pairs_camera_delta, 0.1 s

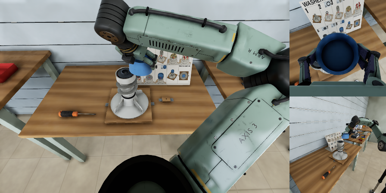R -14 -148 511, 23 7 97, 92 31 -24, 100. Base. Head 2 49. Camera 608, 0 -66 -75

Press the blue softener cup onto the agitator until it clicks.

position x=-53 y=-8 z=+14 rotation rx=+3.5 ry=-5.1 rz=-8.8 grip=-14 | base forward=+0 left=+0 turn_left=+0.0
